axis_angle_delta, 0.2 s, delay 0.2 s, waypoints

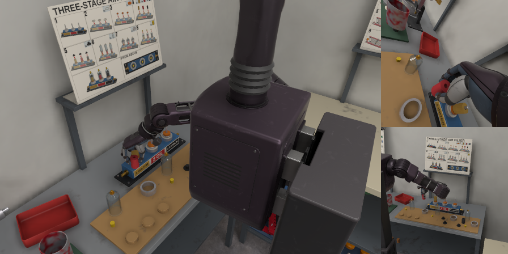R 472 -152 160, 0 0 -100, 83 55 0, 21, tips 13 21 104, 20 54 106, 5 55 105, -8 35 47, -18 35 43. Base. Camera -91 410 852, 42 -70 -58, -85 -53 2

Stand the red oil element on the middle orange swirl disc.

position: 3.9 -9.9 1.6; rotation: -0.02 0.00 -1.00 7.8; gripper: 0.6; thumb: 0.1 1.1 -0.2; index: -0.1 -0.6 -0.2; middle: 0.0 -0.3 -0.1; ring: -0.1 0.1 0.0; little: 0.0 0.0 0.0
base: 0.1 0.1 0.0
